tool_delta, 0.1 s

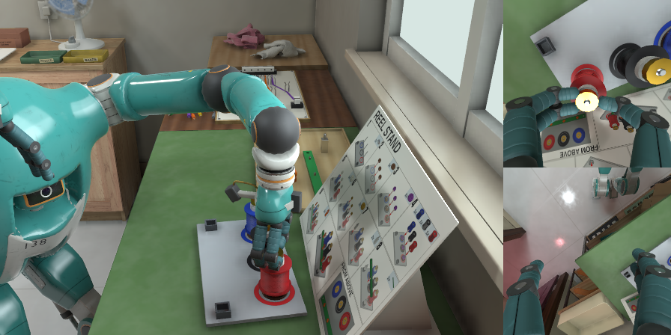R -353 348 617, 0 100 0, 54 0 84, 126, tips 0 -75 146, 12 74 147, -12 74 147. L 32 542 717, 0 100 0, 35 0 94, 24, tips 0 23 130, 12 -18 131, -12 -18 131. Base. Camera 628, -1 46 89, 100 2 0

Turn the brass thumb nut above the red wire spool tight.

R500500500 L500501501500500525488t500490495i500508495m500507496 B500500500
